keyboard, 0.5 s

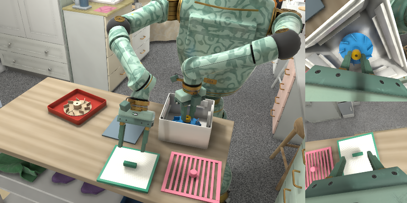R -47 604 642, -13 86 -49, -97 0 25, 65. L 157 625 837, 0 100 0, 87 0 50, 28. Base. Camera 693, 2 56 83, 100 -3 0

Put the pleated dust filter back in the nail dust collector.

L> r2 e59 x6
